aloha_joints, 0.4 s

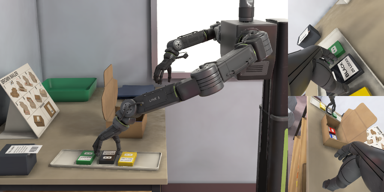R joints 96 102 -110 129 96 -42 -25, 368 -323 962, 4 4 -100, 71 70 5, 62, tips 13 2 104, 17 76 106, 3 77 105, -11 77 102, -23 78 90. L joints 71 42 -95 65 66 -33 29, 654 285 829, 0 0 -100, -99 14 0, 62, tips 12 -2 104, 18 -77 106, 3 -76 105, -11 -77 102, -23 -75 92. Torso joints 747. Base. Camera 608 1762 1425, -6 -97 -25, -100 7 -2
[1.231, 0.737, -1.663, 1.129, 1.153, -0.571, 0.504, 0.77, 0.012, -0.002, 0.104, 0.018, -0.077, 0.106, 0.003, -0.076, 0.105, -0.011, -0.077, 0.102, -0.023, -0.075, 0.092, 1.670, 1.779, -1.927, 2.253, 1.668, -0.725, -0.434, 0.77, 0.013, 0.002, 0.104, 0.017, 0.076, 0.106, 0.003, 0.077, 0.105, -0.011, 0.077, 0.102, -0.023, 0.078, 0.090, 0.747, 0.000, 0.000, 0.000]

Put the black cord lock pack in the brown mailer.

[1.209, 0.719, -1.665, 1.096, 1.151, -0.546, 0.498, 0.77, 0.012, -0.001, 0.104, 0.018, -0.076, 0.106, 0.003, -0.076, 0.105, -0.011, -0.077, 0.102, -0.023, -0.077, 0.091, 1.670, 1.780, -1.927, 2.253, 1.669, -0.725, -0.435, 0.77, 0.012, 0.002, 0.104, 0.017, 0.076, 0.106, 0.003, 0.077, 0.105, -0.011, 0.077, 0.102, -0.023, 0.078, 0.090, 0.747, 0.000, 0.000, 0.000]
